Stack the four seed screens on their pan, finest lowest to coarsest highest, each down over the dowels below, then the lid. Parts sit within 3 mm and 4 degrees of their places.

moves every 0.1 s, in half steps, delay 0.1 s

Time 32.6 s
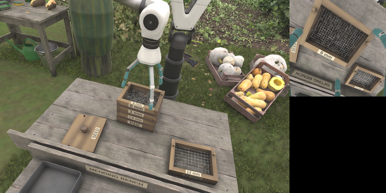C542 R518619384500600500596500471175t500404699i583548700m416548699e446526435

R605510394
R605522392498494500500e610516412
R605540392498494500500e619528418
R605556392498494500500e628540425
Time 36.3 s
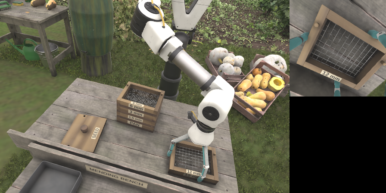C542 R562659337500600500598500480150t500423700i574541700m427540700e510553406

R500420502
R500422502i470487504m530488503e481456495
R502444502
hold
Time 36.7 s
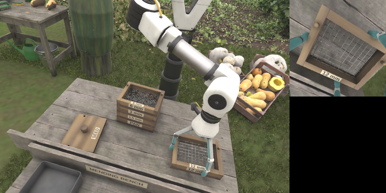C542 R562646337500600500598500480150t500423700i574541700m427540700e506545405

R503492504
hold
Ri469488504m530489503
R500494502
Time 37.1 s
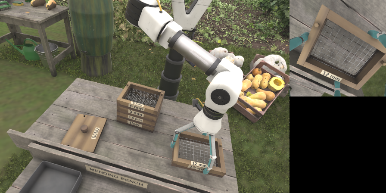C542 R562644337500600500598500480150t500423700i574541700m427541700e506545405

R500478502
R501460504
R494440513i470489504m531489503
R482428525500502500500
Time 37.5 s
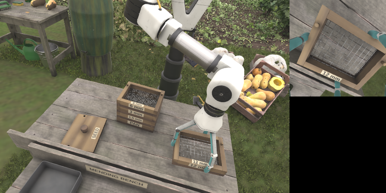C542 R562639337500600500598500480150t500424701i574542700m427541700e504542405

R459418547e421446510
R438414569500504500500e390442523
R417418590500504500500i469489504m531490503e370442537
R405426604500506500500e360448550
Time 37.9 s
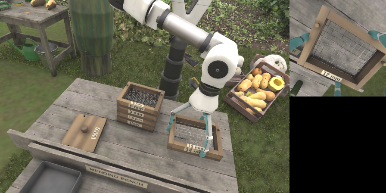C542 R552625347500600499598500478150t500424701i574542700m427542700e486532409

R398440611502506500500e362458564
R398456613502506500500e368468573
R399476615502506500500e377480580
R398486613
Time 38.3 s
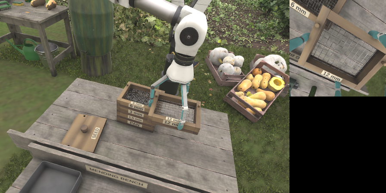C542 R534617367500600499597499474150t500425701i574543700m427542700e462525422

R399496615502506502500t500512502i469490504m531491504
R400500611
R413506601502504500500
R426510585502504500500
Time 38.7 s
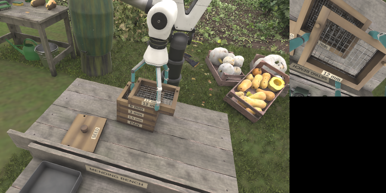C542 R516617386500600499596500472151t500425701i574544700m427543700e443526439

R449510561m532490503
R468508540
R485504521
hold
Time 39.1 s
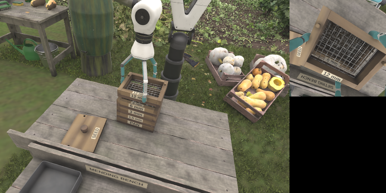C542 R508619395500600499595499470151t500425701i574544700m427543700e436528448

Rt500510501i468489504m532491503
R502498502
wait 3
R502498502500502500500
R501504504
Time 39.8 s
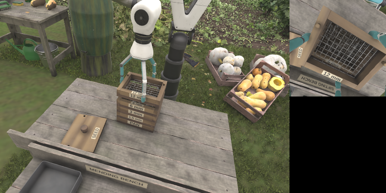C542 R508620395500600500595500470151t500425701i574544700m427543700e436528448

R501508504500502502500
R501510504t500509501i467490504m532492503e496502503
R502510502
R502510502
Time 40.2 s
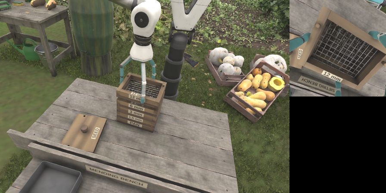C542 R508621395499600500595501469151t500426701i574544700m427544700e436529448

R502510502t500508501i467490504
R502508502
R502506502
R502508502m533492503
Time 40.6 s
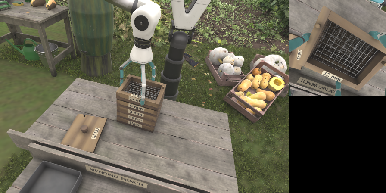C542 R508624395499600500595501469151t500426701i574544700m427544700e437530448

R502506502t500504501i484495503m516496503
R502500502t500501500i500500501m500500501
Rt500499500i501500500m499500500
Rt500498500i501501500m499501500
Rt500497500i501501500m499501500
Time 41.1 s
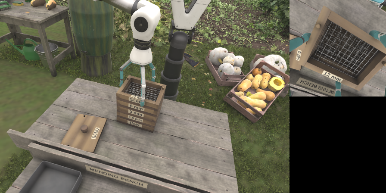C542 R508625395499600500595501469156t500423701i577545699m425545700e437530448

Rt500497500i501501500m498501500
Rt500487500i506503500m493504500
Rt500483499m493503500
Rt500486499i505502500
Rt500493499
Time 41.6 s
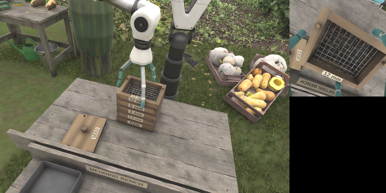C542 R508625395499600500595501469175t500406700i583549699m417549700e437530448

R502488502
R502474502
R502456502t500505500i495497500m504497500
R503446504t500511500i490494500m509494500
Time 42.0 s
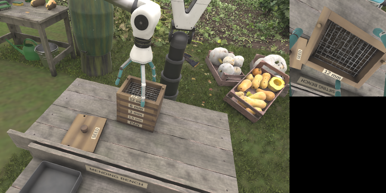C542 R508621395499600500595501469175t500405700i582548700m418548700e436529448

R498444500500496500500t500511500i490494500m510494500e490472516
R487446494500492500500t500510500i490494500m509494500
R467454481500484500500t500510500i490494500m509494500
R440462467500472500500t500510500i490494500m509495500
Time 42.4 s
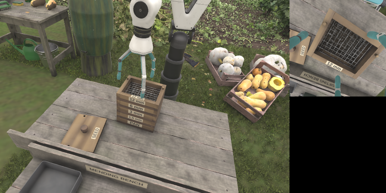C542 R506613394500600500596500472150t500418700i570541700m429541700e436525449

R414476453500460500500t500510500i490494500m509495500
R394488442500450500500t500510500i490494500m510495500
R383504436500446500500t500510500i490494500m509495500
R378520432500444502500t500510500i490494500m509495500e489510520
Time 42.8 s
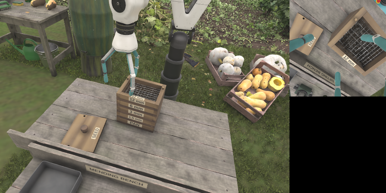C542 R488610384501600500600499501118t500433700i555532700m443533700e432525456

R376542433500442502500t500510500i490494500m510494500e497514505
R376566433498442502500t500510500i490494500m510494500e501518496
R385586437498446500500t500510499i490494500m510494500
R398604445498452502500t500511499i490494500m510494500
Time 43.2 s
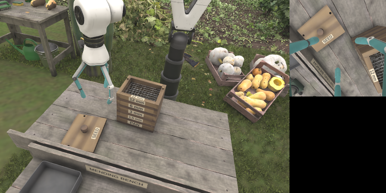C542 R466620372501600501594499534091t500446700i543525700m455526700e432528455

R422610458498462502500t500511500i490494500m510494500
R449610472498474502500t500512500i490494500m510494500
R472602486498484500500t500512500i496498500m509495500
R489588496t500505500i496498500m505497500
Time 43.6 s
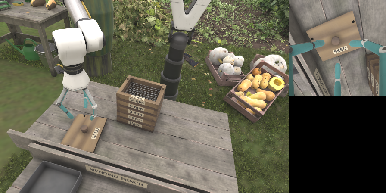C542 R454640366501600501586499551063t500461699i532518700m467519700e435535450

R498562500i499500500m501499500e510522488
R504532501t500505499i491495498m507496498
Rt500503500i499499500m501499500
R505500503498500502500t500506499i493496499m508496499
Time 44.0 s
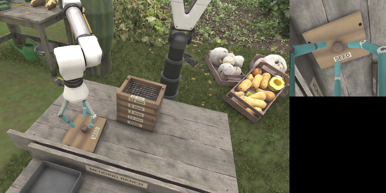C542 R453648365501600500585499552050t500467699i526515699m473516699e436538448

Rt500499501i503502501m498502501
hold
hold
R500508502t500499500i502501500m498501500
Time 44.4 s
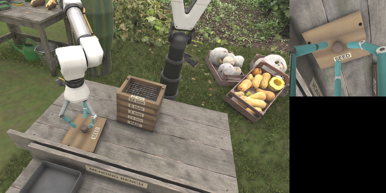C542 R454649365500600500585500552054t500466700i529517699m471517700e436538448

R500522502t500504500i498498500m503498500
R502534502t500506500i496497500m504497500
R504538501m504497500
R502532502t500504500i496498500m504497500
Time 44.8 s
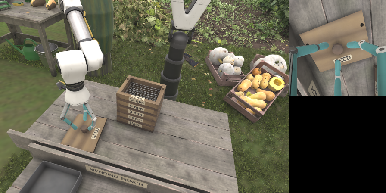C542 R453654365500600500585500552046t500471700i526515699m474515700e437540447

R503524504t500505499i495497499m506497499
Rt500512497i486492496m514492496
Rt500500499i499500500m501500500
R502498502t500497501m496502501
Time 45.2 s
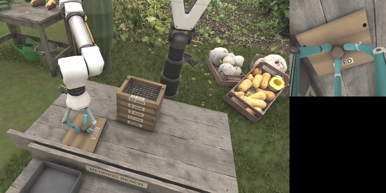C542 R454657365500600500585500552027t500480698i517510697m483510698e438542446

Rt500501501i499500501m502499501
Rt500515496i482490494m518490494
Rt500525491i469482487m531482487
Rt500499500i500500501m501500500
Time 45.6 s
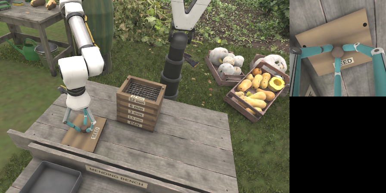C542 R453658365500600500585500552023t500482697i516509698m485509698e438542446

Rt500508498i488493496m513493496
Rt500518494i476486490m525486490
Rt500525491i468482485m532482485
R500486502
R503472504
R502448502i469482485
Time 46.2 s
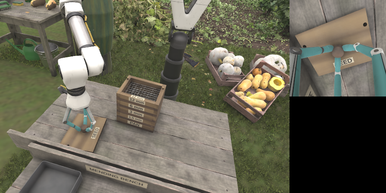C542 R453656365500600500585500552022t500483697i516509698m485509698e438542447

R502430502
R502420502e488470514
R503424504e490472512
R502446502e495476507
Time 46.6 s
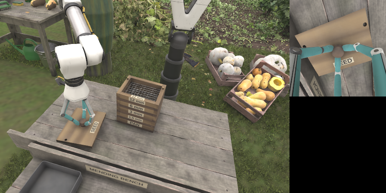C542 R453646365500600500585500552022t500483697i516509698m485509698e436538449

R504470501e500492498
Re502498498
hold
hold
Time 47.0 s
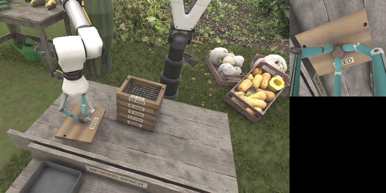C542 R454641365500600500585500552022t500483697i516509698m485509698e435535450

R500474502
R502446502
R502416502
R503402504
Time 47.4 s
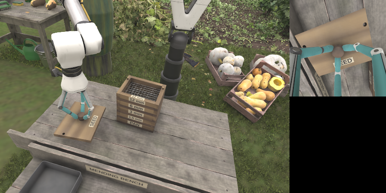C542 R453636365500600500585500552022t500483697i516509698m485509698e435534451

R503390504
R505386503500502500500e494464513
R513390508500508500500e496460511
R524396512500518500500
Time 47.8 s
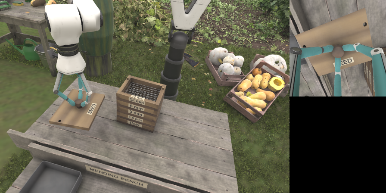C542 R454615365500600499586501551022t500483697i516509698m485509698e432527455

R548414525502538500500
R568432534502558500500
R592454546502576498500
R605468552500588498500
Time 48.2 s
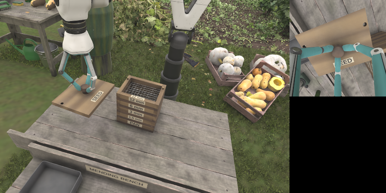C542 R464603370500600500597500523022t500483697i516509698m485509698e432523457

R612482555500594498500e500490502
R612492557500596500500t500522493i468482485m532483485e503490495
R614502557502596498500e507488491
R614508557502598498500
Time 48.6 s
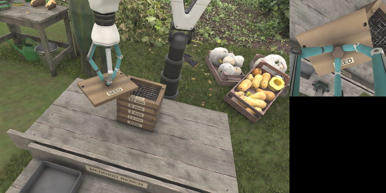C542 R484601380500600499594500466022t500483698i516509698m486509698e432521456

R614514557500598498500
R612516557500596498500
R601516551500586498500
R586516543500574498500
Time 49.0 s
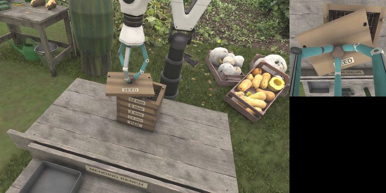C542 R503604389500600499561499420022t500483698i516509698m486509698e436520451

R562514531500554500500
R540512522500536498500
R522506513502518498500
hold
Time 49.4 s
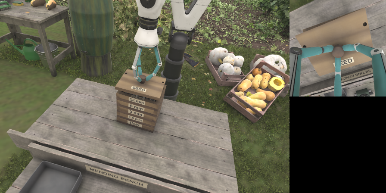C542 R511607393500600499539499408022t500483698i516509698m486509698e438521447

hold
hold
R502498502
R503502504e500494502
R505506503500500502500e500496500
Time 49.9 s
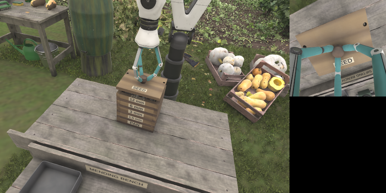C542 R512607393501600499537499407022t500483698i516509698m486509698e438521446

R504508501
R504510501
R502510502
R502510502
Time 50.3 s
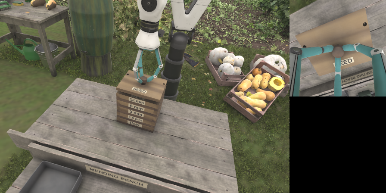C542 R512609393500600500537500407022t500483698i516509698m486509698e439521446

R503510504
R503508504
R502508502
R502506502
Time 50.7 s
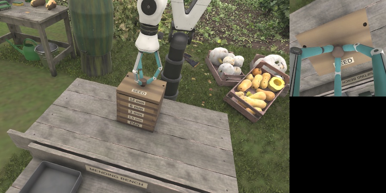C542 R512612393500600500537500407022t500483698i516509698m486509698e439522445

Ri467482484m532484485
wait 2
R502500502t500511497i483490494m517491494
R502498502t500499500i500499500m500499500
Ri501500500m499500500
Rt500499500i501501500m499501500
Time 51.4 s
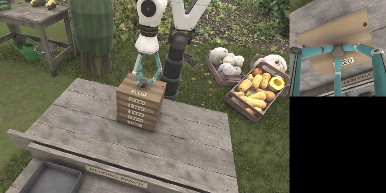C542 R512612393500600499537500407027t500480698i518511698m483510699e439522445

Rt500499500i501501500m499501500
Rt500498500i502501500m498501500
Rt500491500i507504500m492504500
Rt500492501
Ri505503501m494503501
Rt500498501
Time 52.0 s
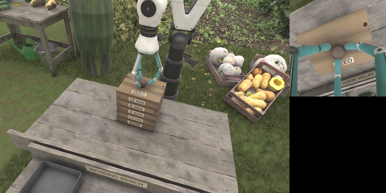C542 R512613393500600499537500407041t500473698i523514699m477513699e439522445

R503494504t500494501i506503501m494504501
R502486502t500488500i510505500m490506500
R502468502t500484500i514508500m486508500
R500448502t500483500i515509500m485509500
